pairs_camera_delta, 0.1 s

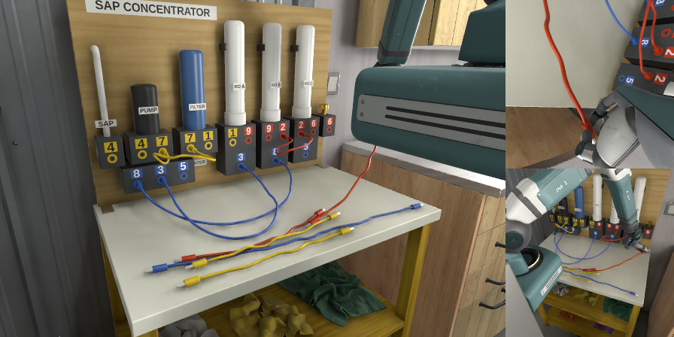R 387 -99 1036, 63 46 63, -78 36 52, 3, tips 18 34 107, 19 58 108, 7 45 63. Camera 404, 1 -95 -32

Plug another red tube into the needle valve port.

position x=-14 y=-16 z=+21 rotation rx=-2.6 ry=-5.9 rz=-5.9 grip=-2 thumb thumb_x=+0 thumb_y=+9 thumb_z=-4 index index_x=+1 index_y=-9 index_z=-5 middle middle_x=+0 middle_y=+0 middle_z=+0
